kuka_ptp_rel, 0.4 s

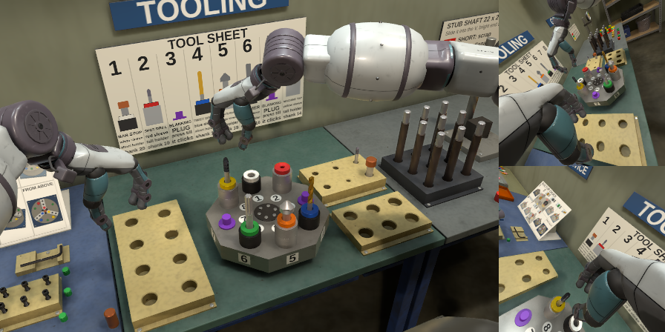R joints 116 27 -86 87 65 -59 37, 866 53 256, 4 2 -100, 87 49 5, 32, tips 21 32 153, 34 84 155, 9 84 154. L joints 109 67 -78 99 105 -61 -31, 727 334 247, 1 0 -100, -53 85 0, 56, tips 21 -20 153, 34 -96 155, 9 -96 155. Torso joints 427. Base. Camera 64 318 766, 77 -29 -57, -37 -93 -4

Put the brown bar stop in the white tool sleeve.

R: PTP_REL {A1 -0.46, A2 8.48, A3 -0.32, A4 3.72, A5 2.53, A6 2.01, A7 -5.09}
R: GRIP(32.3)
L: PTP_REL {A1 0.21, A2 0.20, A3 0.20, A4 0.05, A5 0.21, A6 -0.17, A7 -0.12}
SET_torso({t1 -2.4})
